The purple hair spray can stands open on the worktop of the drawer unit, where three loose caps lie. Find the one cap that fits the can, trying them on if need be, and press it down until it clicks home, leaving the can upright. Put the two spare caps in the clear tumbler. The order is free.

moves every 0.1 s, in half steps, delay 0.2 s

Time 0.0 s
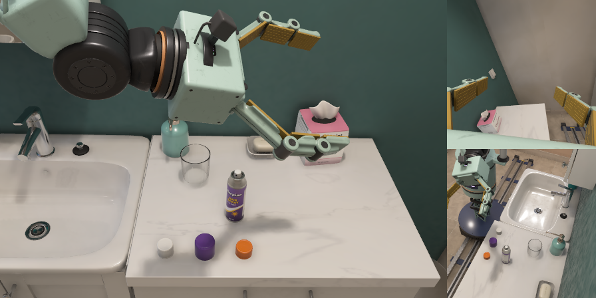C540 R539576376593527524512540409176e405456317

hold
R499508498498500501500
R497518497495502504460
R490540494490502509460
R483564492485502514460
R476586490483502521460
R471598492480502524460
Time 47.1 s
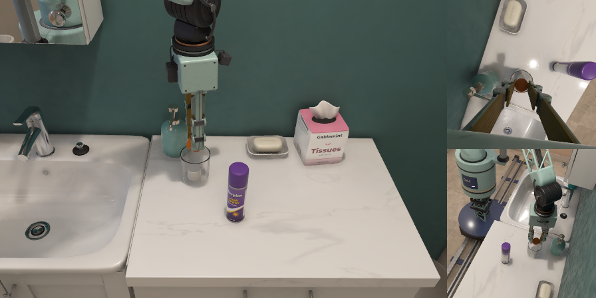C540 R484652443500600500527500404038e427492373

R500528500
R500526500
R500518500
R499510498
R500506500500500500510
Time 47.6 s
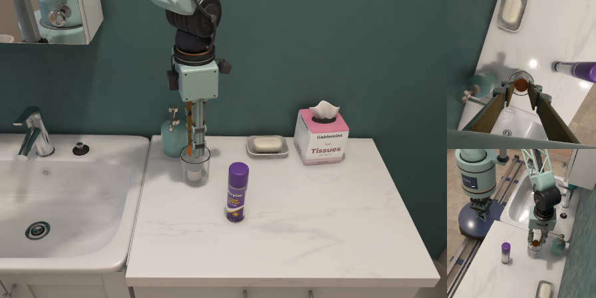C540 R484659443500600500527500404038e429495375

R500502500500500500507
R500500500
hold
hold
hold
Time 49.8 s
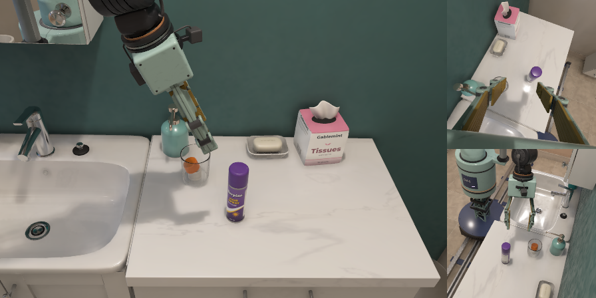C540 R489627417538592512527501404090e405464344

hold
hold
R500500500500500500500
hold
hold
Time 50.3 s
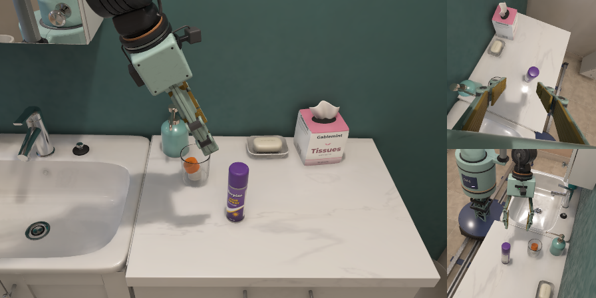C540 R489627416538592511527500404090e405464344

hold
hold
hold
hold
hold
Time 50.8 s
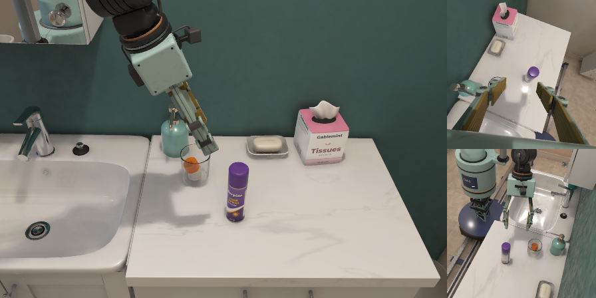C540 R489627416538592511527500404090e405464344

hold
hold
hold
hold
hold
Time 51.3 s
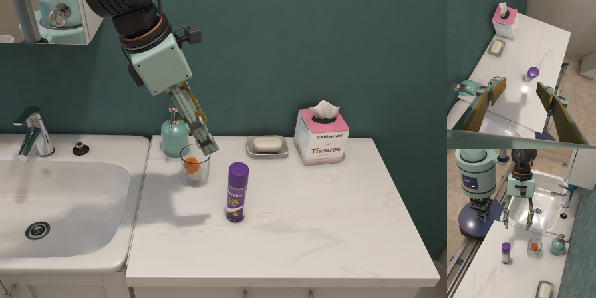C540 R489627416538592511527500404090e405464344

done
